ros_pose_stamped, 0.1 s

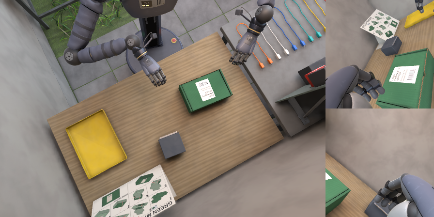R 475 -29 192, 51 25 -82, 74 36 57, 34, tips 14 22 124, 21 72 126, 4 72 126, -13 71 122, -27 74 110. L 442 353 213, 20 -17 -97, -75 61 -26, 34, tips 15 -22 124, 21 -71 125, 4 -72 125, -12 -72 121, -27 -73 109. Base. Camera 775 -76 1174, -15 3 -99, 20 98 0
right_pose: {position: {x: 0.4746, y: -0.0290, z: 0.1920}, orientation: {x: 0.507, y: 0.808, z: 0.254, w: 0.159}}
right_gripper: {position: 0.0343}
right_thumb: {thumb_x: 0.0145, thumb_y: 0.0223, thumb_z: 0.1243}
right_index: {index_x: 0.0209, index_y: 0.0715, index_z: 0.1258}
right_middle: {middle_x: 0.0044, middle_y: 0.0717, middle_z: 0.1257}
right_ring: {ring_x: -0.0126, ring_y: 0.0715, ring_z: 0.1216}
right_little: {little_x: -0.0271, little_y: 0.0739, little_z: 0.1096}
left_pose: {position: {x: 0.4424, y: 0.3527, z: 0.2127}, orientation: {x: -0.427, y: 0.895, z: -0.120, w: 0.056}}
left_gripper: {position: 0.0339}
left_thumb: {thumb_x: 0.0148, thumb_y: -0.0225, thumb_z: 0.1243}
left_index: {index_x: 0.0211, index_y: -0.0712, index_z: 0.1250}
left_middle: {middle_x: 0.0039, middle_y: -0.0717, middle_z: 0.1252}
left_ring: {ring_x: -0.0123, ring_y: -0.0721, ring_z: 0.1212}
left_little: {little_x: -0.0270, little_y: -0.0735, little_z: 0.1095}
base: {forward: 0.0000, left: 0.0000, turn_left: 0.000}

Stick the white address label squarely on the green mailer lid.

finished: true
